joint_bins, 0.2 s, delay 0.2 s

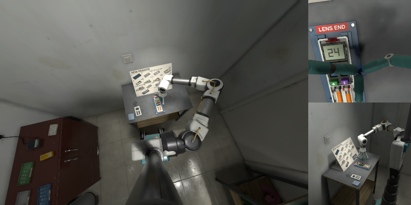R joints 95 44 -115 104 -93 68 0, 460 -151 41, 0 0 -100, -50 -86 0, 9, tips 0 -10 166, 11 5 167, -10 5 167. Torso joints 390. Base. Camera 48 -16 1069, 36 -5 -93, -14 -99 0

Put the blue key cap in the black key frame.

126 121 129 130 125 127 108 8 128 128 128 128 128 128 128 128 128 128 128 128 128
